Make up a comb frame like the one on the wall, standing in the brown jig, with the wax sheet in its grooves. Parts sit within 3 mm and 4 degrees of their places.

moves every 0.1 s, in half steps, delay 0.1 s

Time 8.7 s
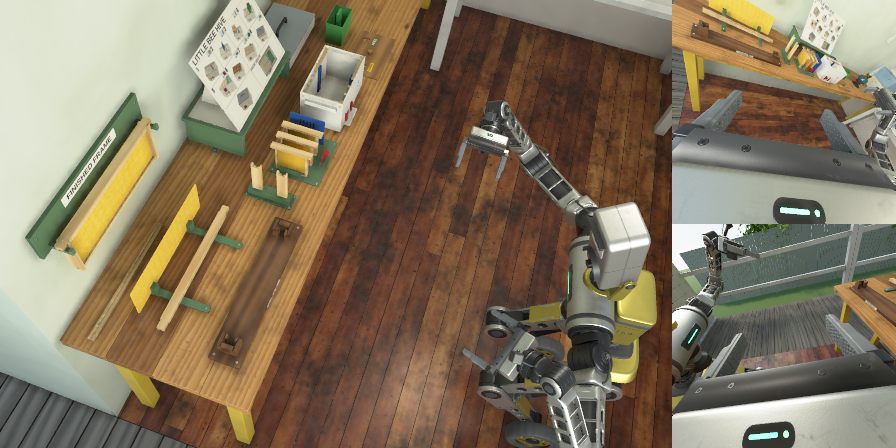C558 R626865524467522408406497533110e692907568 L611857396436537567559468574110e676890320

hold
R500498500 L500498500
R500490500e500490500 L500490500e500490500
R500478500e500478500 L500478500e500476500
R500466500e500466500 L500466500e502466500
R500458500e500458500 L500458500e500458500
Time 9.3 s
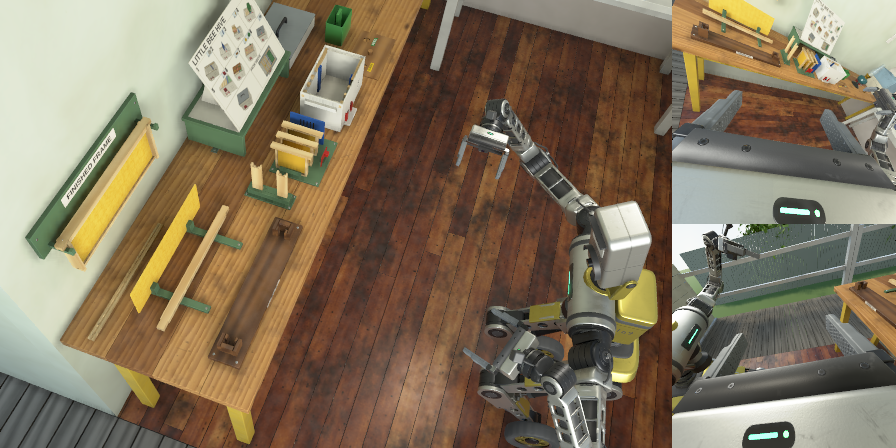C558 R626862524467522408406497533110e691905568 L611855396436537567559468574110e675887320

R500450500e498452500 L500450500e496454502
R500448500e496452500 L500448500e494454501
R500454500e498456500 L500454500e496456502
R500458500e500460500 L500458500e500458500
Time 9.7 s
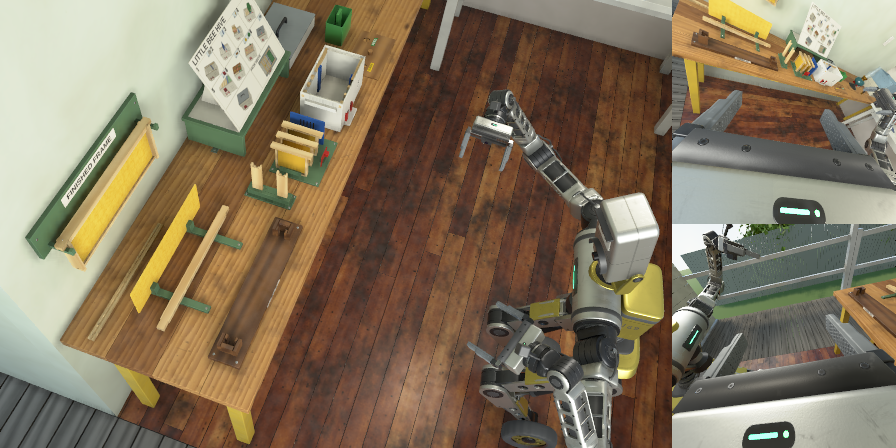C558 R626852524467522408406497533110e691895568 L611844396436537567559468574110e675878321

R500460500e500460500 L500458500e500458500
R500458500e500458500 L500458500e500458500
R500460500e500460500 L500460500e502460500
R500458500e500458500 L500460500e500458500
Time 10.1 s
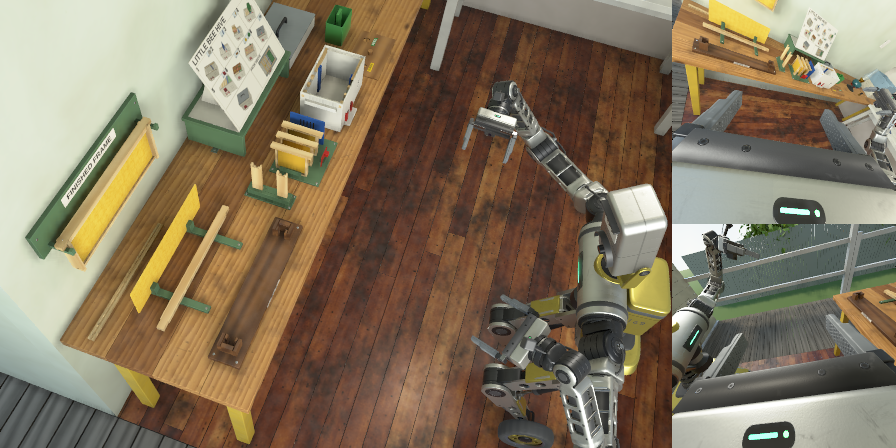C558 R626843524467522408406497533110e691886568 L611835396436537567559468574110e674869321

R500462500e502460500 L500460500e502460500
R500460500e502458500 L500460500e500458500
R500458500e500458500 L500458500e500458500
R500456500e500458500 L500458500e500458500
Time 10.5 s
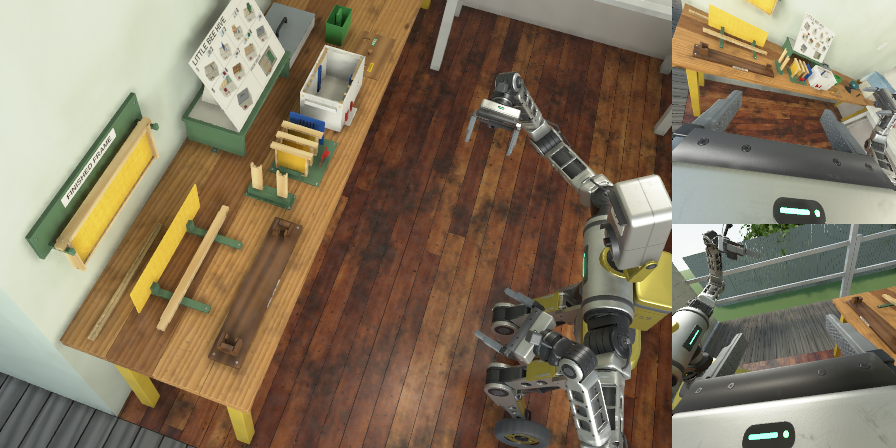C558 R626834524467522408406497533110e691877568 L611826396436537567559468574110e675860321

R500458500e500458500 L500458500e500458500
R500458500e500458500 L500458500e500458500
R500460500e500458500 L500458500e500458500
R500460500e500460500 L500458500e500458500
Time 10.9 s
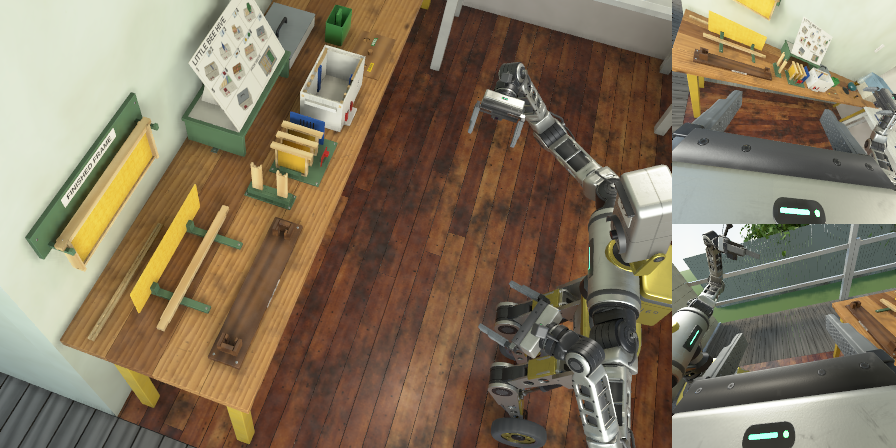C558 R626825524467522408406497533110e691868568 L611817396436537567559468574110e674851321

R500460500e500460500 L500460500e502460500
R500462500e502460500 L500462500e502460498
R500468500e506464501 L500468500e508464497
R500478500e506474501 L500480500e508472497
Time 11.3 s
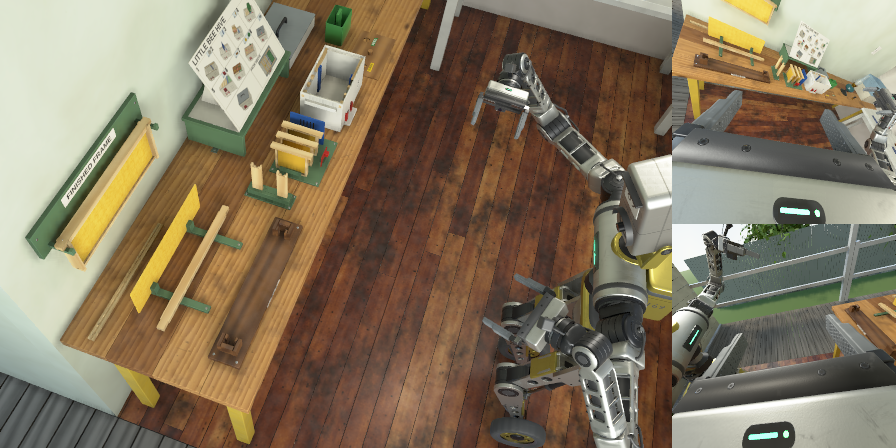C558 R626816524467522408406497533110e691859568 L611809396436537567559468574110e675842321

R500490500 L500492500
L500498500
hold
hold
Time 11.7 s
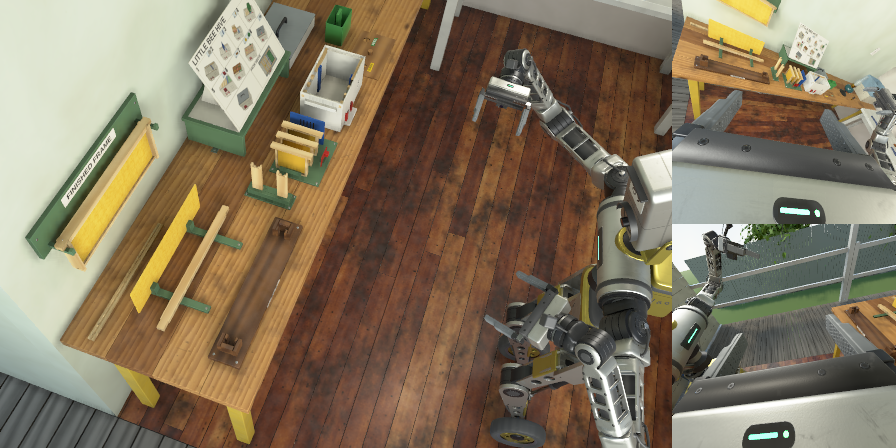C558 R626814524467522408406497533110e692856568 L611806396436537567559468574110e676839320

hold
E499501
E490514
E471541
E450572
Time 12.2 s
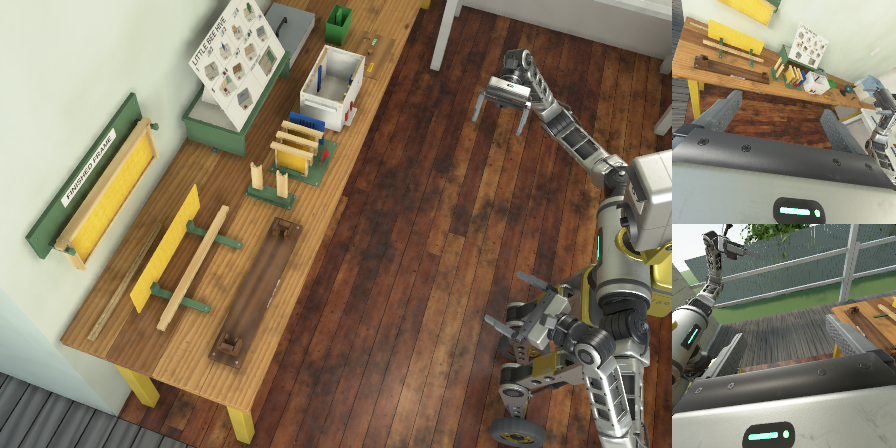C558 R626814524467522408406497533110e692856568 L611806396436537567559468574110e676838320

E436592
E437591
E453568
hold
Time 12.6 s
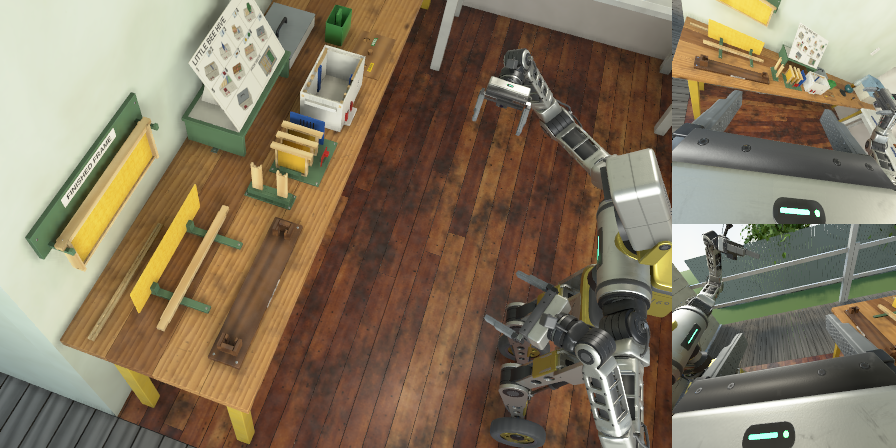C558 R626814524467522408406497533110e692856568 L611806396436537567559468574110e676838320

hold
hold
hold
hold
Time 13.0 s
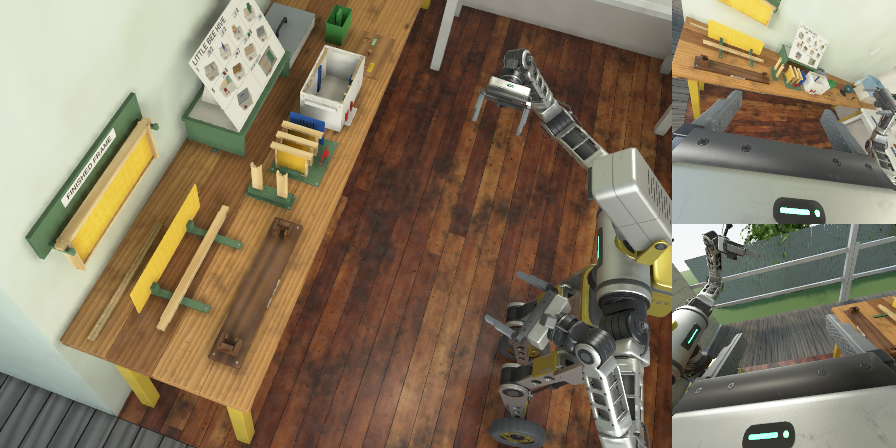C558 R626814524467522408406497533110e691856568 L611806396436537567559468574110e676838320

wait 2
B502500504
B506500516
B512500532
R495500497 B517501546
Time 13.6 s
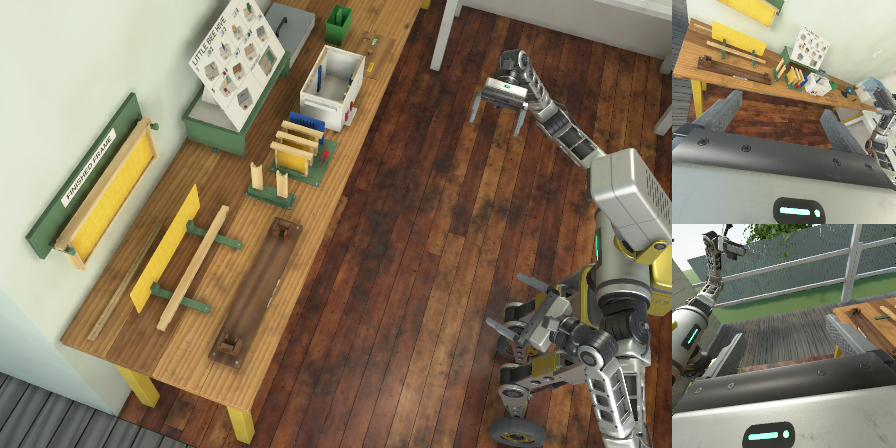C558 R621813520471522407404497529110e683856567 L611806391433537564555468577110e679838319

B522501558
L499500496 B525502566
B526502571
R500500498 B526502571
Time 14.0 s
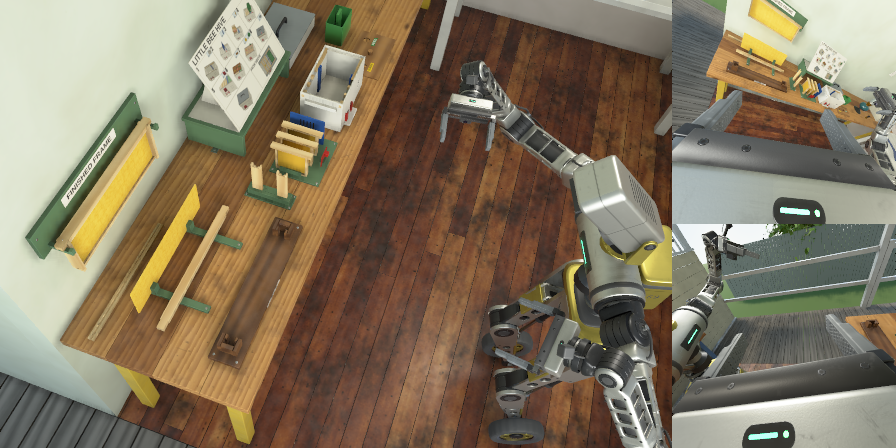C558 R600814504486522403401497513110e660856562 L612806375423537552542468585110e689839316

L502500500 B525501569
B523501562
B519501551
B514501538
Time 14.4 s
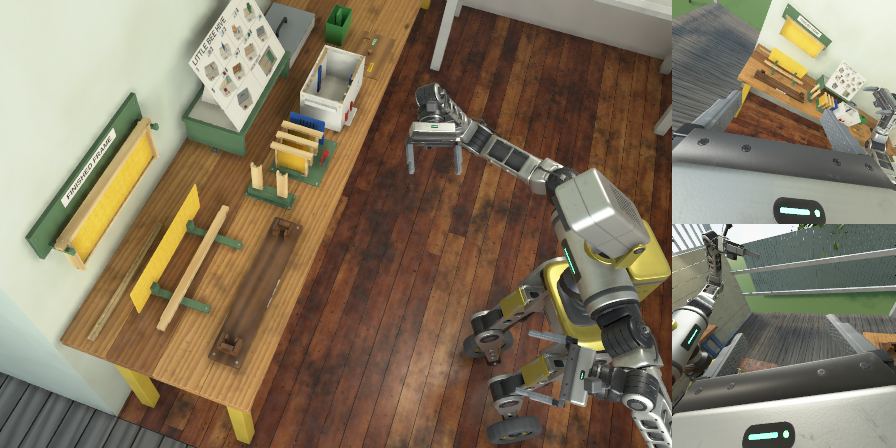C558 R580814481506522403400497493110e626856549 L617806357415537536525468591110e705839313

R502500502 B509500523
L500500502
R501500506 L497500503 B506500501
B513500499
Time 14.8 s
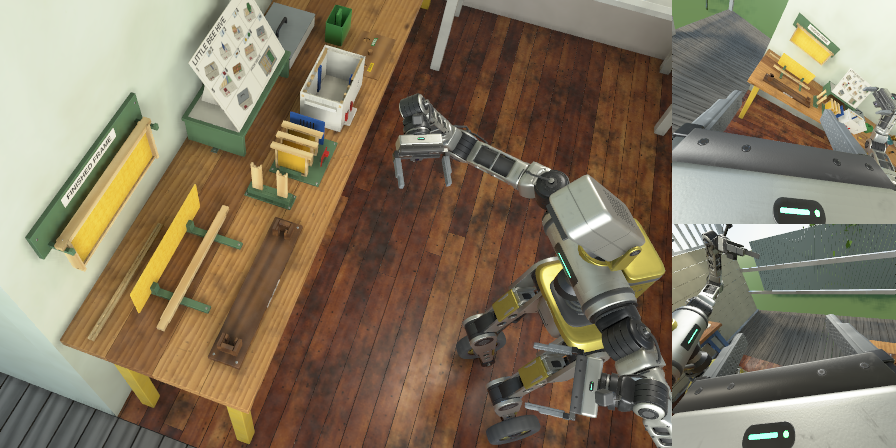C558 R575814473511522403401497488110e614856542 L619806351413537531520468593110e711839313

B523500500
R495502497 L494502499 B532500500
B541500500
B548500500
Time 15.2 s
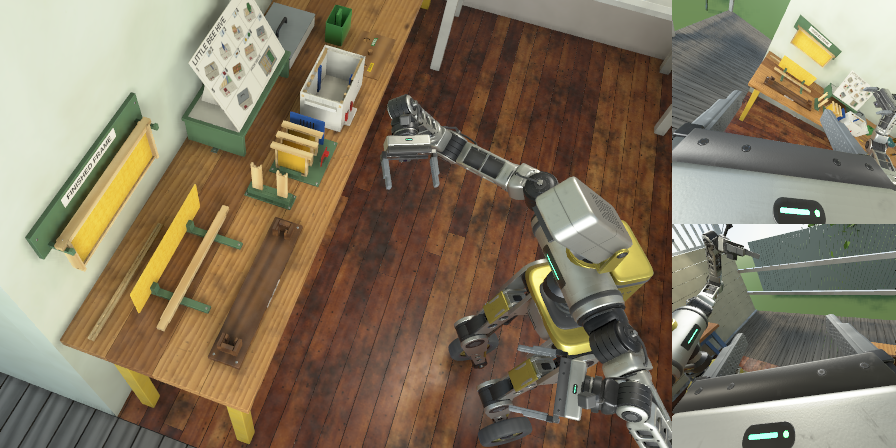C558 R565813471511522403401497488110e606856540 L608806349413537531520468593110e702838311

B554500500
B559500499
B564500499
B568500500
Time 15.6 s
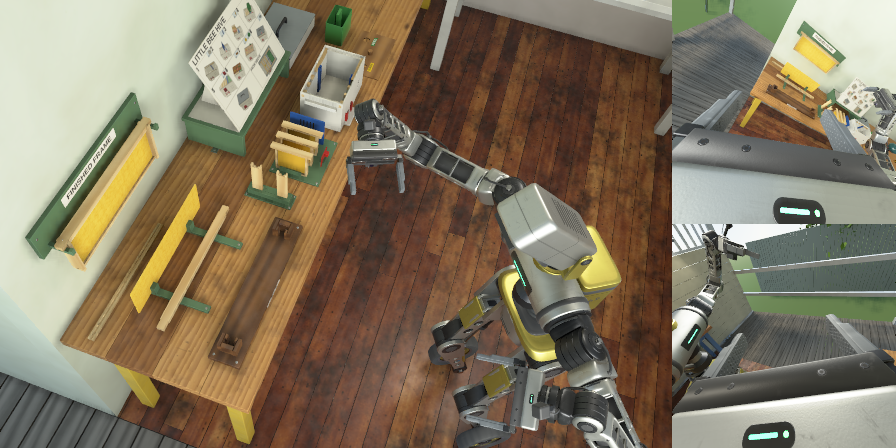C558 R542813466511522403401497488110e584856535 L585806344413537531520468593110e680838306

B570500500
B571500500
B570500499
B569500499
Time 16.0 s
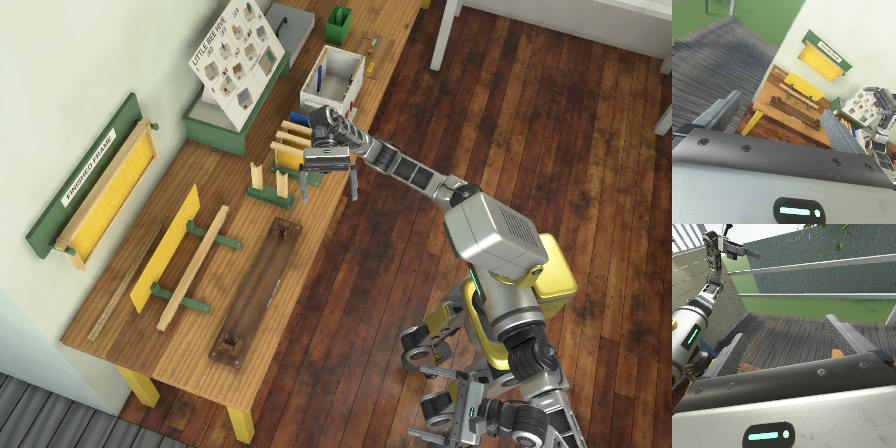C558 R512813458511522403401497488110e555856528 L555806337413537531520468593110e651838299

B567500500
B564500500
B560500500
B554500499
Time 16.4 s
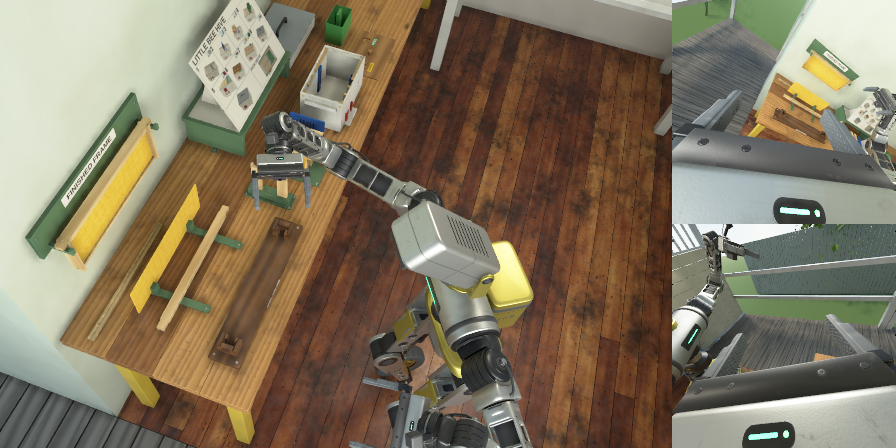C558 R485814452511522403401497488110e527856521 L527806330413537532520468593110e623838292

B548500500
B540500500
B533500500
B524500500
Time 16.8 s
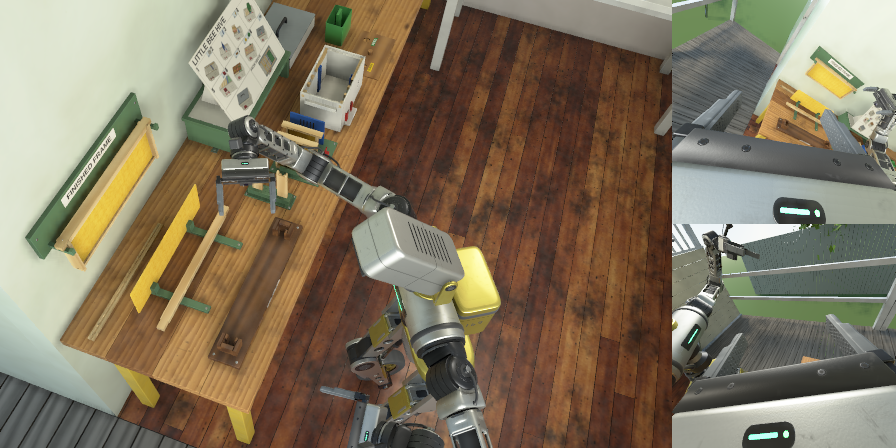C558 R465814447511522403401497488110e506856516 L508806325413537532520468593110e602838287

B515500500
B507500499
B502500494
B501500484
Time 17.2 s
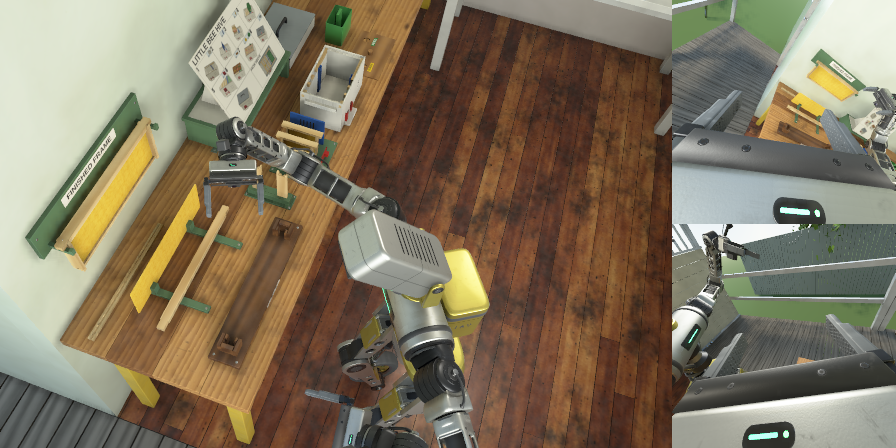C558 R460814446511522403401497488110e499856515 L503806324413537532520468593110e594838285

B503500472
R500502502 L498500502 B505500460
B506500449
R499500504 B507499440
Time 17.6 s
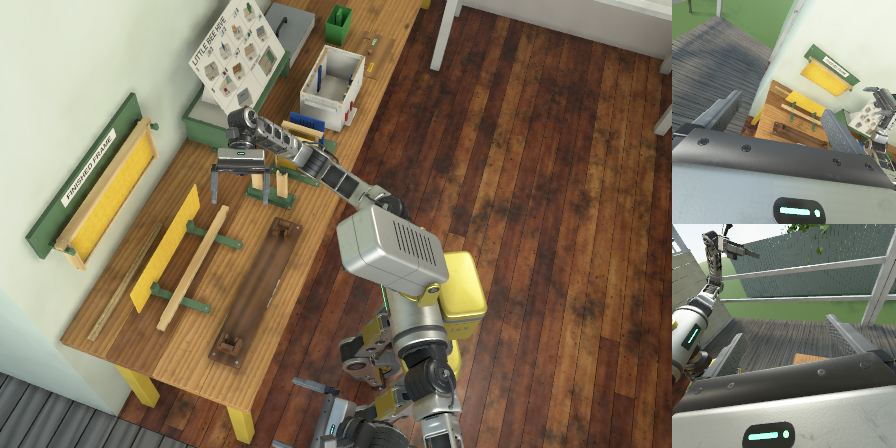C558 R463814460499522402400497500110e510856523 L491806334417537542531468590110e578838284

L500500502 B508499433
R500500502 B509500427
B509500423
L500500500 B509499422
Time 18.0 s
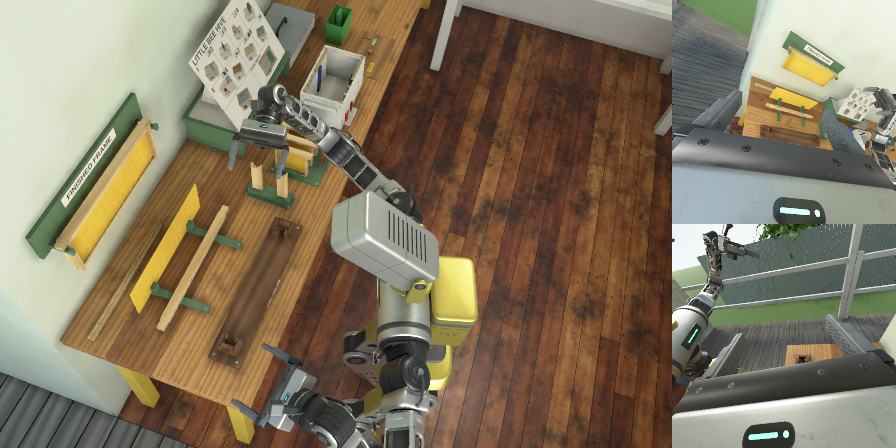C558 R470814480481522404402497518110e525856532 L474806351426537556547468582110e555838286

B509499423
R500500502 B508499425
B508500429
B507500436
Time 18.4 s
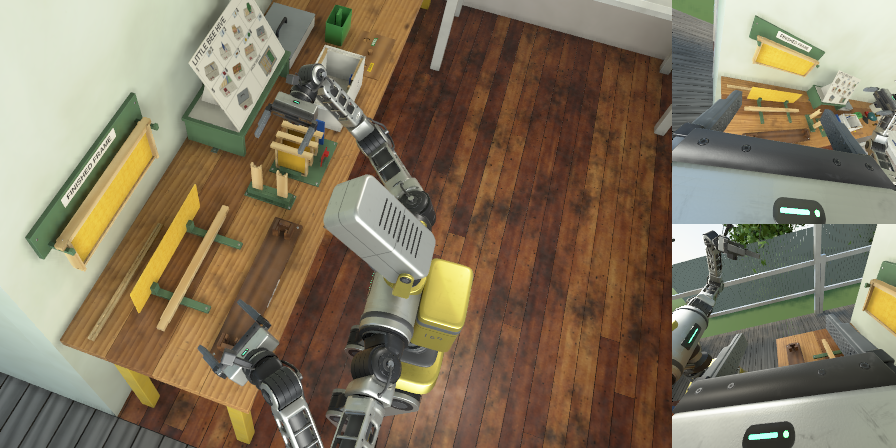C558 R486814506458522412410497543110e555856543 L457806380443537573566468568110e514838298

B506500445
R499500498 B505499454
B504500465
R499500498 L501500497 B503500477
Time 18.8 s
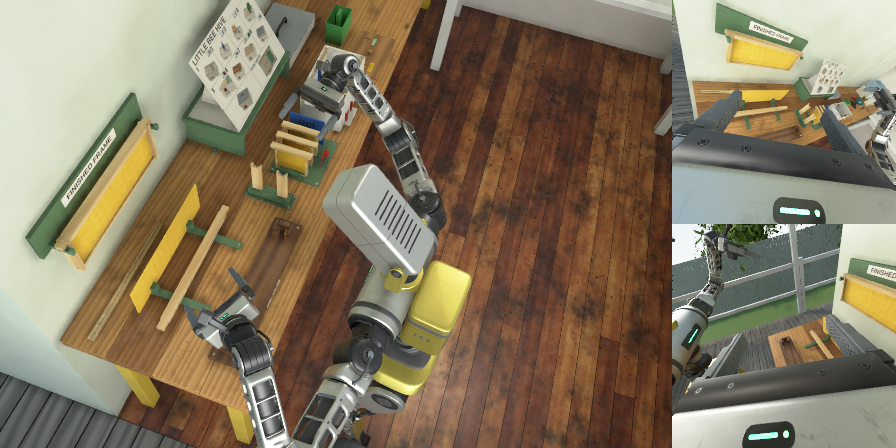C558 R497814517447522418416497554110e569856544 L452806396453537580574468559110e499838306

B501500490
R498500496 L500500496
hold
hold
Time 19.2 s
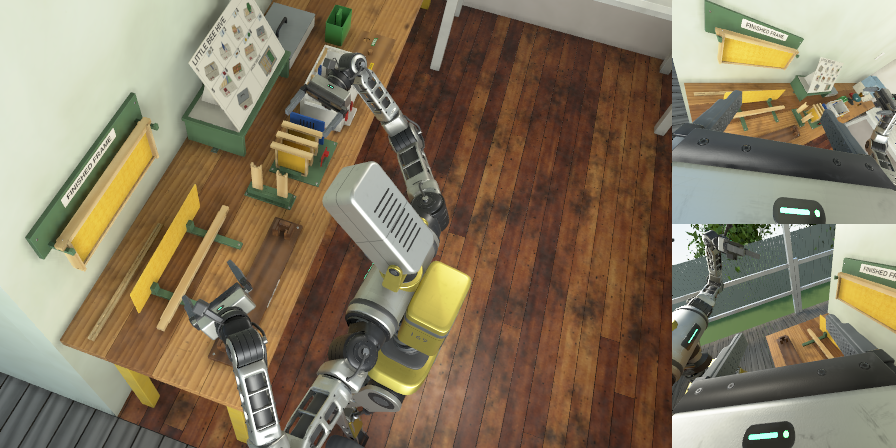C558 R499814519444522420417497556110e573856545 L451806399455537581576468557110e494838309

L500500500
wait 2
B501500498
B507500488
B516500473
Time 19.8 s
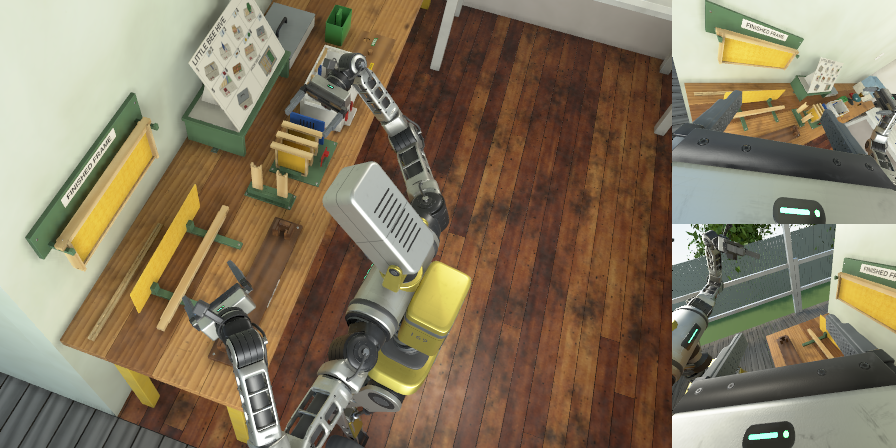C558 R499814519444522420418497556110e573856545 L451806399455537581576468557110e494838309

L496502505 B526499457
R499502505 L495502507 B533498444
B539498435
B541498430
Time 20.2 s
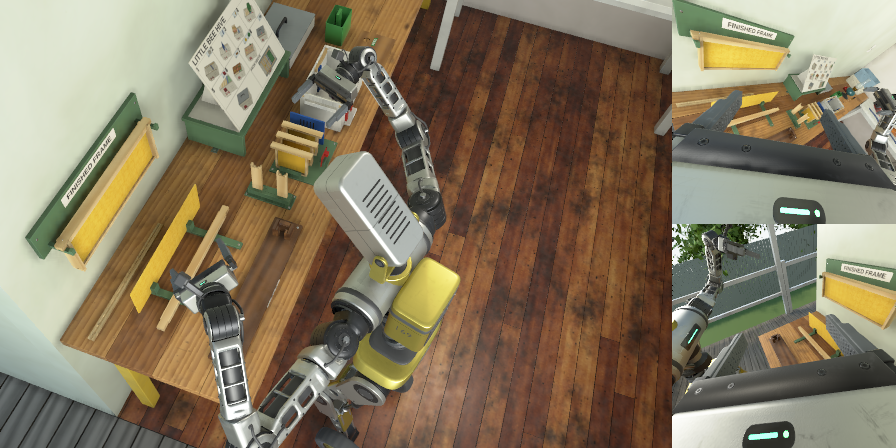C558 R503813531435522427425497566110e580856548 L441806417465537586582468547110e474838324

B542497429
B540497432
B536498438
B530498449
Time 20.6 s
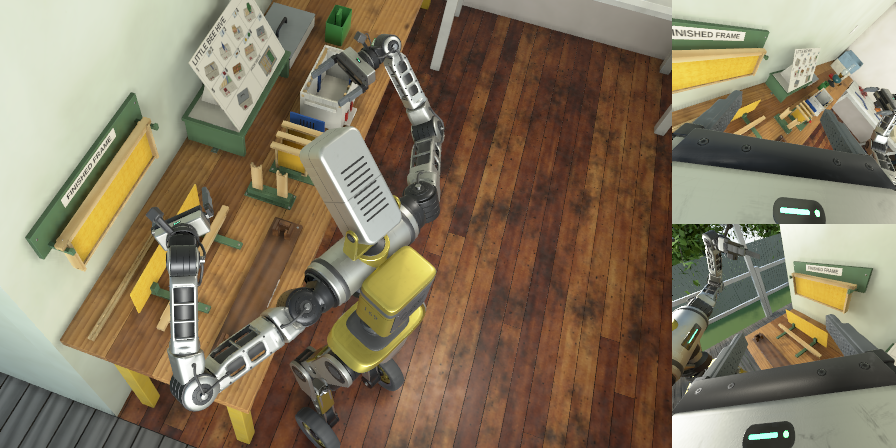C558 R513814552422522442440497580110e592856553 L429806454484537591590468529110e442838355

B522499462
B513500478
R500500497
L500498493
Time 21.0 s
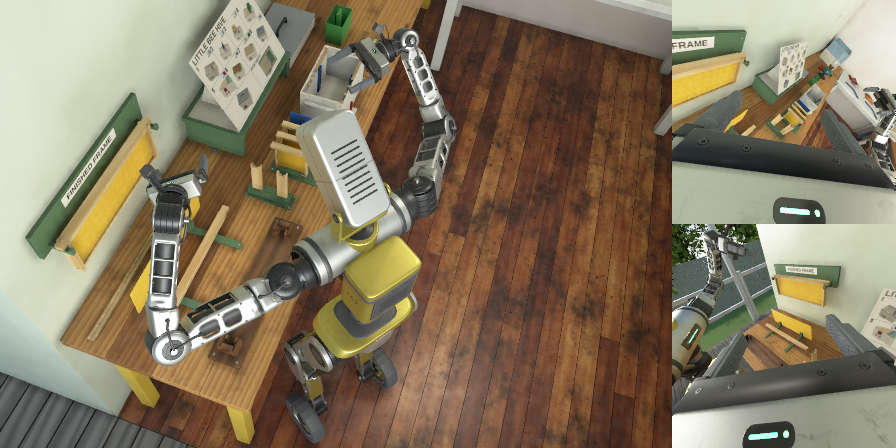C558 R521814564415522452450497587110e599856554 L426806477495538593593468518110e426838376

R498500496
hold
R499500502
hold
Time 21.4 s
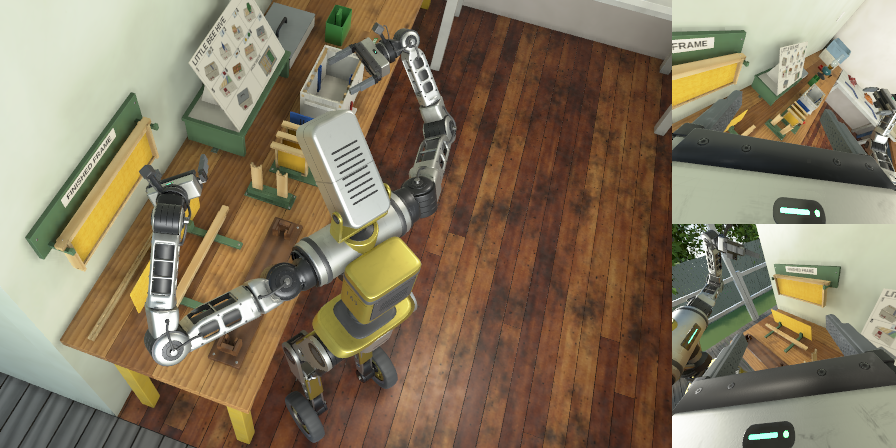C558 R521814563415522452450497586110e599856554 L426806475494537593593468518110e427838376

hold
hold
L481530496495504504490
L462564492490506507478
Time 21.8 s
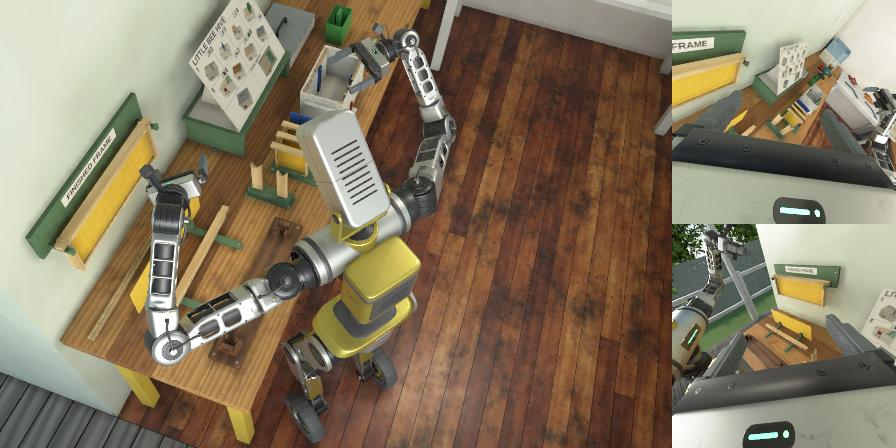C558 R521814563415522452450497586110e599856554 L426806475495538593593469518110e426838376

L449584488487508511500
L446592485486510512489
L443596486486510512500
L443596486486510512487
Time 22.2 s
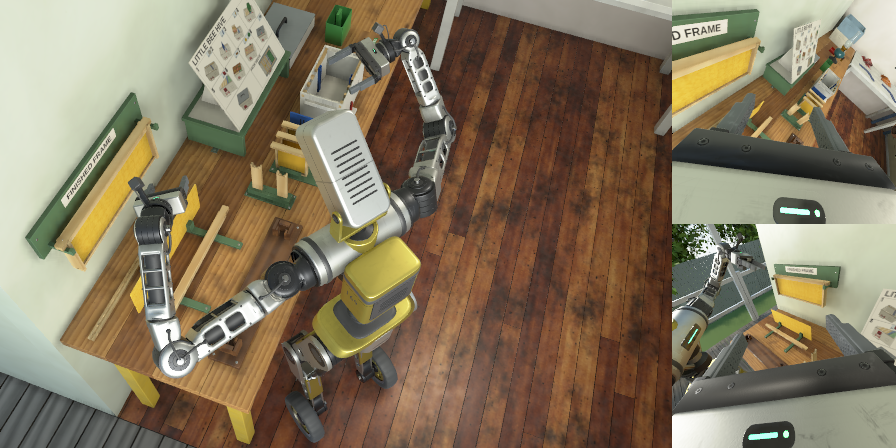C558 R521814563415522452450497586110e599856554 L415824473498546589596477514077e431843370

L443596486486510512500
L442596485484508511484
L441596486483508513500e503504500
L442594485485510514500e499508504
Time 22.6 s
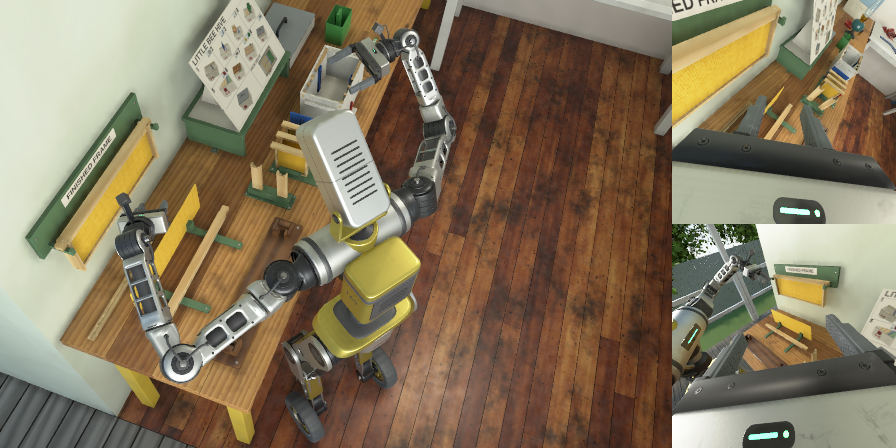C558 R521814563415522452450497586110e599856554 L401848469499556583599488509048e434844366

L444594481486512512500
L445592474484512511500
L446592465484510511500
L449590458486512509500
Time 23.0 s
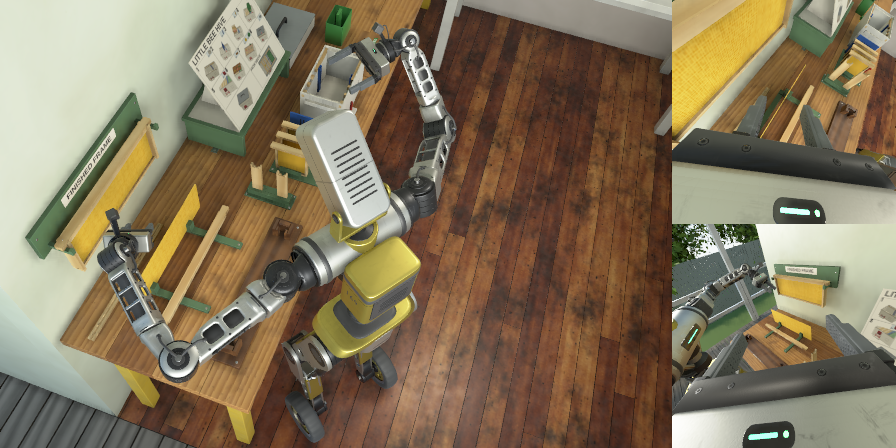C558 R521814563415522452450497586110e599856554 L390865465501564577600496502048e434845367

L451586449485512507500
L453582443485514507500
L456578435485514504500
L458576429485514504500
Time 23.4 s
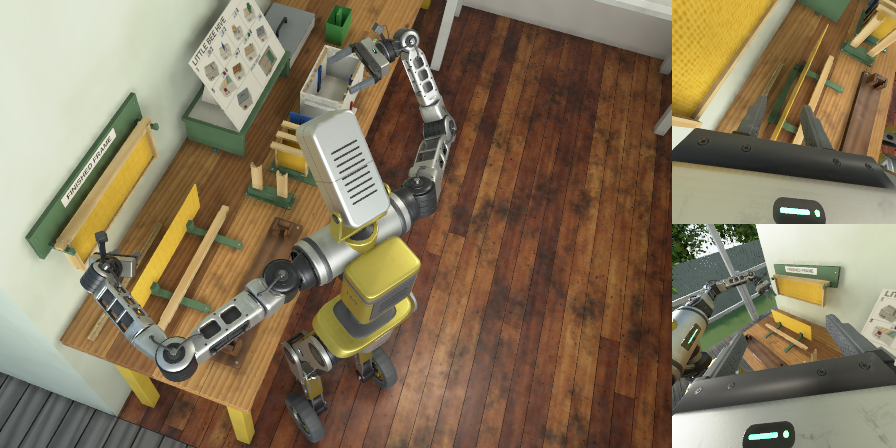C558 R521814563415522452450497586110e599856554 L380884453505572570600500492048e432844368

L460572423486514502500
L460572423486512502500
L457576434488506503500
L455582450490496503500
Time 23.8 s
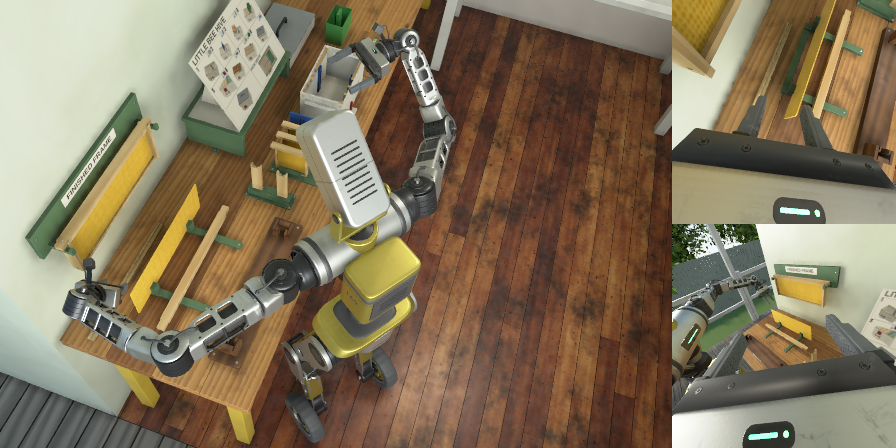C558 R521814563415522452450497586110e599856554 L371899437510578561599500483048e430844371

L454586478494476501500
L454586506498462499500
L460584528503460500500
L469584539509470502500
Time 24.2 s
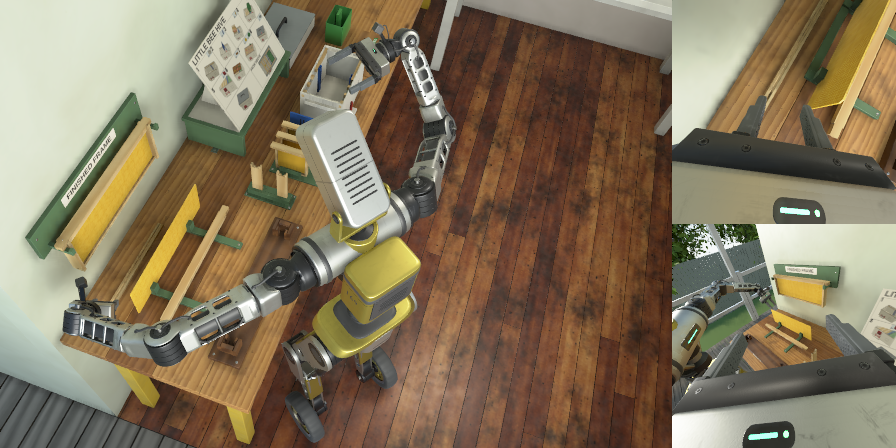C558 R521814563415522452450497586110e599856554 L362917434500580560600499501048e425845378

L482584544512492501500
L497580545513512502500e467546582
L511564556510526503500
L519544561506532505500
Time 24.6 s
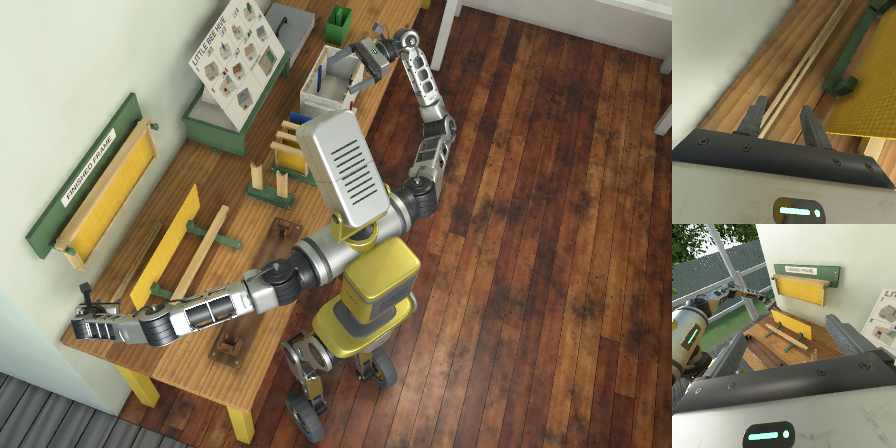C558 R521814563415522452450497586110e599856554 L359936445500574567600500500048e418854396

L525524563499532504500
L525510563494530505500
L525502563491528506500
L524502555491524506500
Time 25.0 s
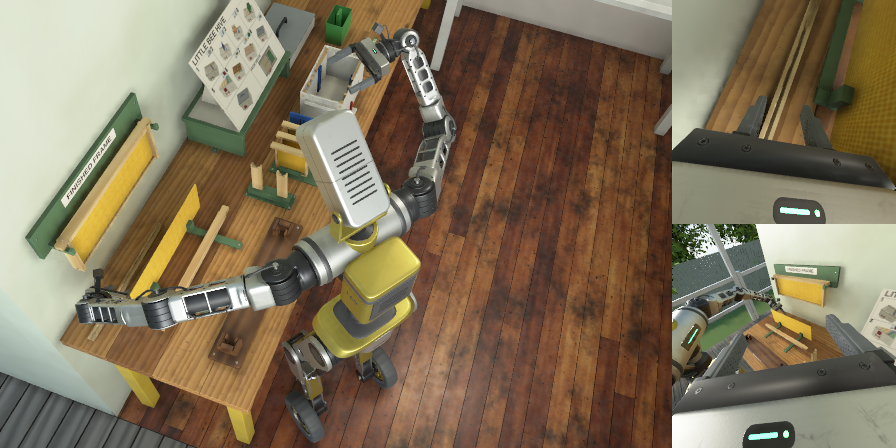C558 R521814563415522452450497586110e599856554 L364940457511576564598503480048e416858405

L517500535495516504500
L507498515
L502500504
hold
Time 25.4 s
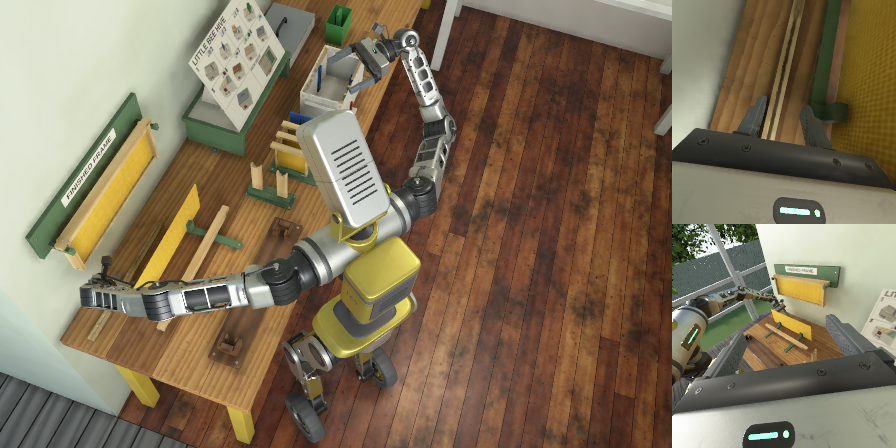C558 R521814563415522452450497586110e599856554 L367940463515578561595504470048e415858409

hold
hold
L505514516498500499503
L510526530
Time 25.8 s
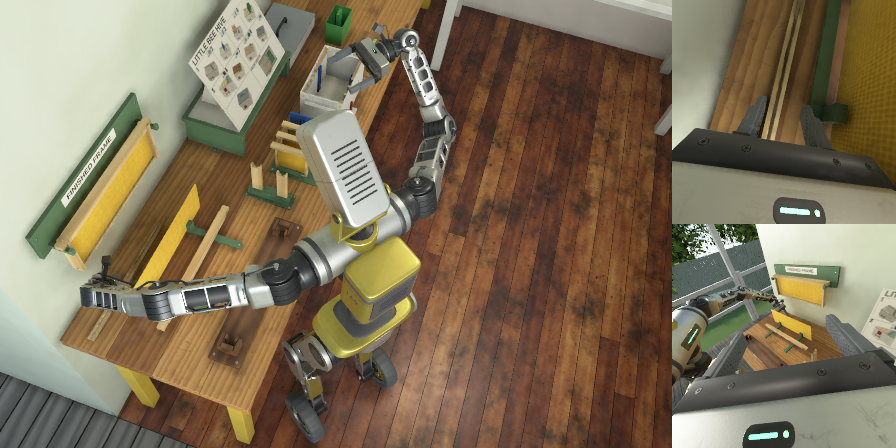C558 R521814563415522452450497586110e599856554 L367940464515578561595504470048e415858409

L508522526
L502510511
hold
L500500500499500502500
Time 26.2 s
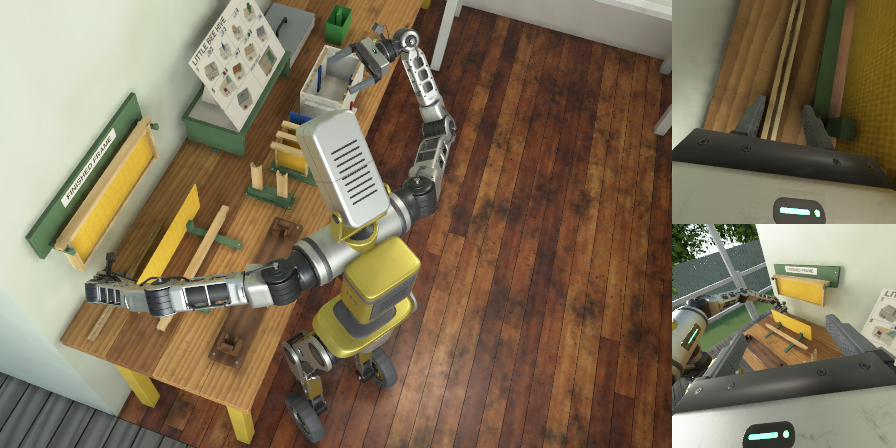C558 R521814563415522452450497586110e599856554 L368944468516578560595504470051e416861414

L500500500499500502460
L500500500500500500460
L500500500500500500460
L500500500500500500478
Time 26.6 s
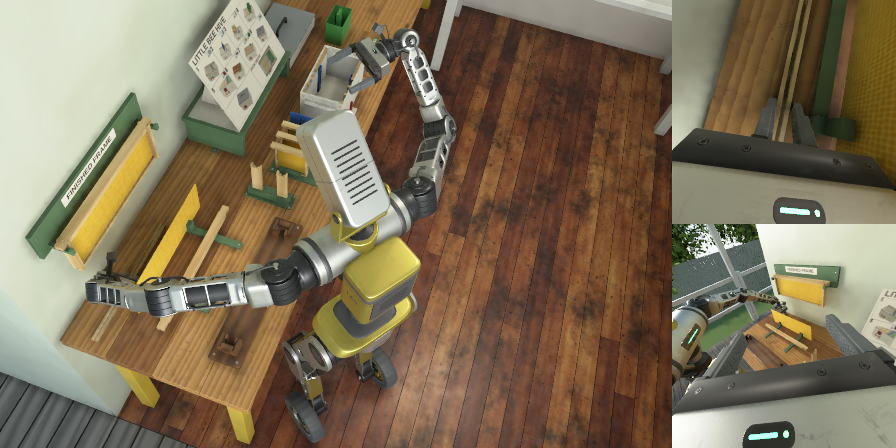C558 R521814563415522452450497586110e599856554 L368944468515579560595504470018e416861413

hold
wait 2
R493518512496514495492 L494486471
R487538528493530490481 L485472439501498498500
R487550535489540487500 L476474411
